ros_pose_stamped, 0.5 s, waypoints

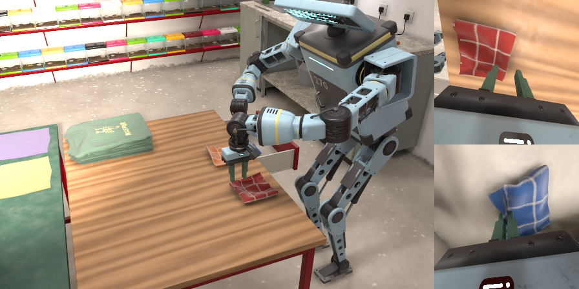R 375 -284 660, 1 16 -99, 0 99 16, 5. L 615 217 860, 0 0 -100, 100 3 0, 36. Base. Camera 1106 1312 1693, -30 -81 -50, -93 36 -2
right_pose: {position: {x: 0.3753, y: -0.2844, z: 0.6601}, orientation: {x: 0.002, y: 0.997, z: 0.081, w: 0.005}}
right_gripper: {position: 0.0051}
left_pose: {position: {x: 0.6153, y: 0.2175, z: 0.8597}, orientation: {x: -0.697, y: -0.718, z: 0.000, w: 0.000}}
left_gripper: {position: 0.0361}
base: {forward: 0.0000, left: 0.0000, turn_left: 0.000}

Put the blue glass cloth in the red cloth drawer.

right_pose: {position: {x: 0.3758, y: -0.2885, z: 0.6606}, orientation: {x: 0.002, y: 0.998, z: 0.063, w: 0.006}}
right_gripper: {position: 0.0212}
left_pose: {position: {x: 0.6156, y: 0.2173, z: 0.8597}, orientation: {x: -0.696, y: -0.718, z: 0.000, w: 0.000}}
base: {forward: 0.0002, left: -0.0002, turn_left: 0.000}
